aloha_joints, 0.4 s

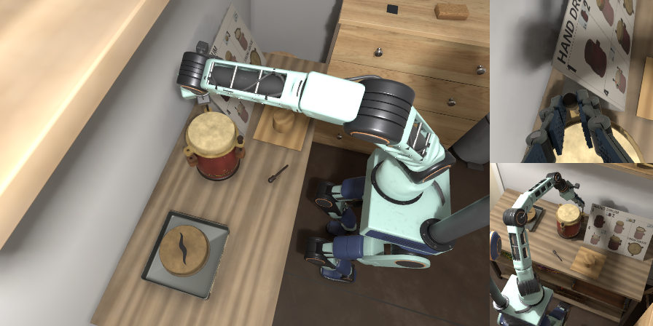R joints -40 38 -50 78 -4 59 64, 646 -63 292, 25 -52 -82, -89 -46 2, 17. Torso joints 281. Base. Camera 344 481 950, 15 -46 -88, -96 -28 -2
[-0.695, 0.660, -0.879, 1.360, -0.069, 1.032, 1.117, 0.12, 0.281, 0.000, 0.000, 0.000]

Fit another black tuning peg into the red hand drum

[-0.699, 0.667, -0.879, 1.383, -0.070, 1.006, 1.127, 0.00, 0.281, 0.000, 0.000, 0.000]
